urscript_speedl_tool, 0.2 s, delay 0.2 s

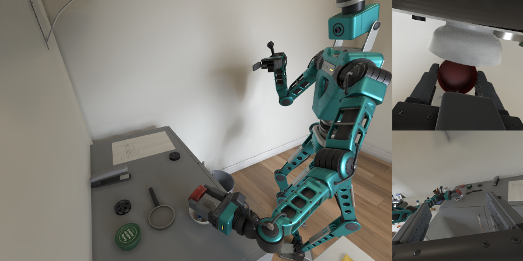R 332 170 940, -62 7 -78, -76 16 62, 94. L 0 449 393, -78 6 62, -62 -2 -78, 63. Camera 1327, -1 48 88, 100 3 0

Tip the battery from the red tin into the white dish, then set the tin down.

speedl(in_tool([0.000, 0.000, 0.000, 0.00, 0.00, 0.00]), a=5) # right
rq_move(0) # right
speedl(in_tool([-0.038, -0.004, 0.024, 0.31, 0.28, 0.53]), a=5) # left
rq_move(106) # left
